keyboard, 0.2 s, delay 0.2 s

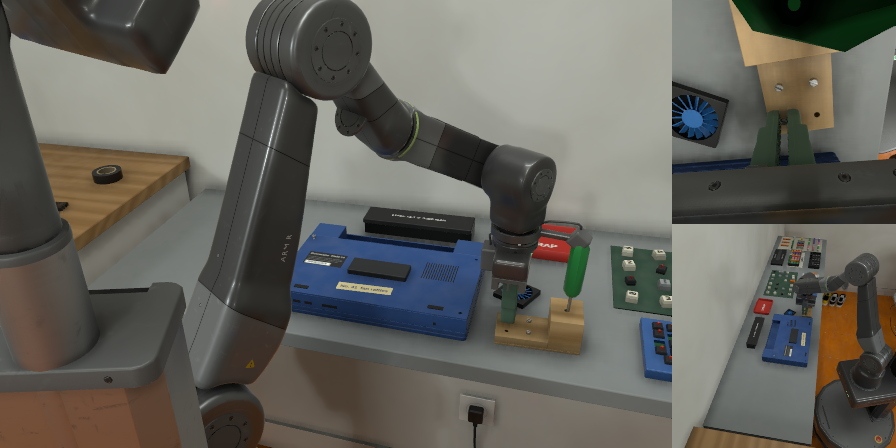R 232 589 790, 0 100 0, -35 0 -94, 6. Base. Camera 1438, -3 47 88, 100 5 0

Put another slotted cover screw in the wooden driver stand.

> z12
